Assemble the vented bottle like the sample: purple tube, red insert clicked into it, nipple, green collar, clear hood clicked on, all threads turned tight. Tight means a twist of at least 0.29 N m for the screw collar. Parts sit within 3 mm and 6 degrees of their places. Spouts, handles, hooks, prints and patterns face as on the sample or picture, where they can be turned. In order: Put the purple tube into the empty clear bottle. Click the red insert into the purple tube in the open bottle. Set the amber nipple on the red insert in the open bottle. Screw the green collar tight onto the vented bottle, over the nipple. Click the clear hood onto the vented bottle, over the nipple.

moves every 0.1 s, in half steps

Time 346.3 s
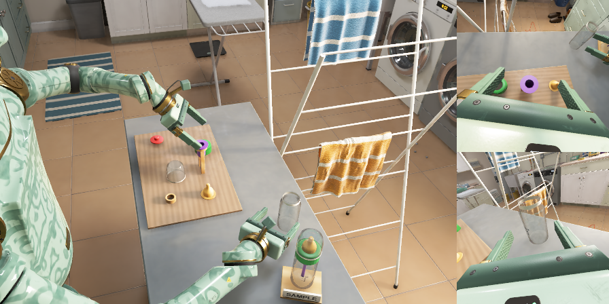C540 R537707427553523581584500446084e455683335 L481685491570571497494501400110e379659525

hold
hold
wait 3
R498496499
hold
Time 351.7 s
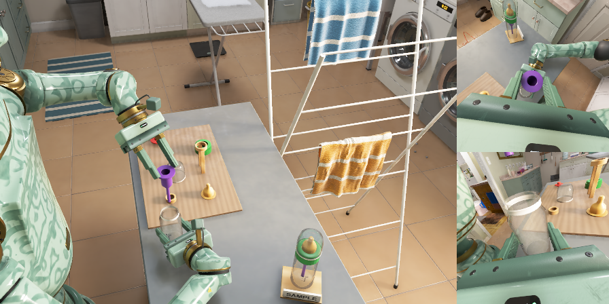C540 R461712424442522578580500559056e453683324 L466659421552570452432500426043e416653508

L495546503499502502500e478542498
L497564503e469552498
L499574502
L498578499
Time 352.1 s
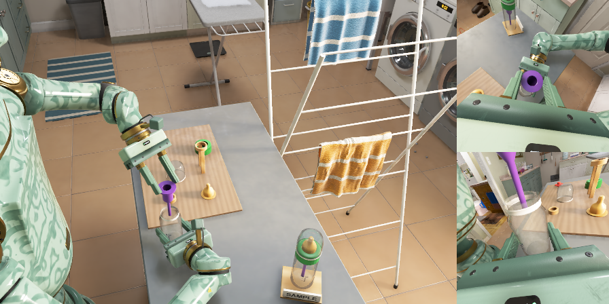C540 R461712424442522578580500559056e453683324 L466675421551571451432499427043e410664507

L498578499
L498572499
L499564502
L499546502
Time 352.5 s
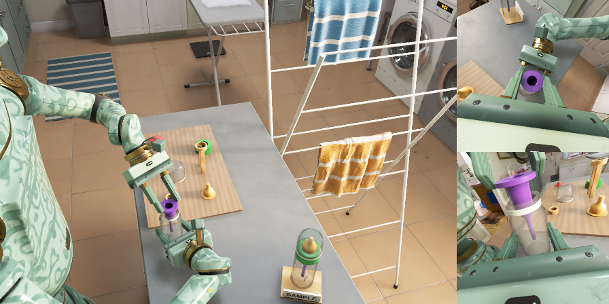C540 R461712424442522578580500559056e453683324 L465690422551571452431500427043e402674506

L500528500
L500512500
L498504499500498500514
hold
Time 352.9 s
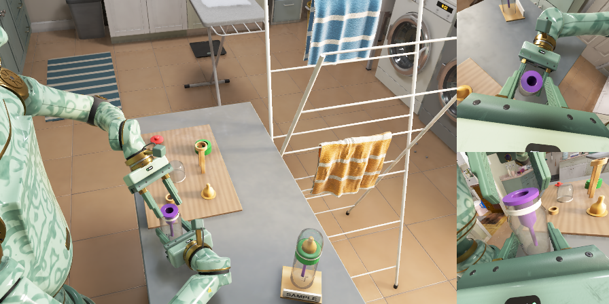C540 R461712424442522578580500559056e453683324 L465693422552571452432500427057e400676506

hold
hold
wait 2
L498480508501496504500
L496464522502488509500e514478510
